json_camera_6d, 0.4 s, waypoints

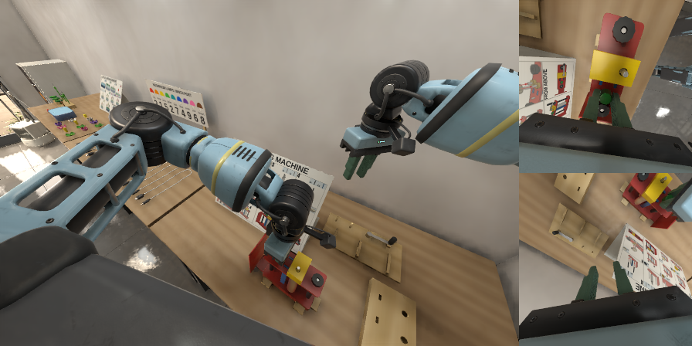R 244 0 443, -1 75 66, -98 14 -17, 28. L 60 215 457, 0 76 65, -58 53 -62, 20. Base. Camera 617, 0 -76 -65
{"right": {"position": [0.244, 0.000, 0.443], "rotation": [0.215, 0.646, -0.733, -0.977, 0.136, -0.166], "gripper": 0.028}, "left": {"position": [0.060, 0.215, 0.457], "rotation": [0.812, 0.379, -0.444, -0.584, 0.530, -0.615], "gripper": 0.020}, "base": [0.000, 0.000, 0.000]}

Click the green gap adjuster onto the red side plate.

{"right": {"position": [0.244, 0.000, 0.443], "rotation": [0.215, 0.646, -0.733, -0.977, 0.136, -0.166], "gripper": 0.028}, "left": {"position": [0.061, 0.223, 0.463], "rotation": [0.812, 0.379, -0.444, -0.584, 0.530, -0.615], "gripper": 0.010}, "base": [0.000, 0.000, 0.000]}
